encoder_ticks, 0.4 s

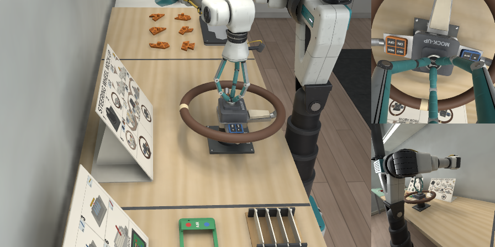R joints 93 13 -84 116 -86 95 -145, 297 79 176, 0 0 -100, 37 93 0, 11, tips 0 -12 199, 10 6 198, -10 6 198. Torso joints 382. Base. Camera 568 1324 957, -8 -81 -58, -100 8 2
3104,2194,1091,3365,1069,3128,395,11,0,-12,199,10,6,198,-10,6,198,382,0,0,2048

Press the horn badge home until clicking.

3100,2190,1069,3362,1055,3114,395,1,0,5,192,-12,-7,189,12,-7,189,380,0,0,2048
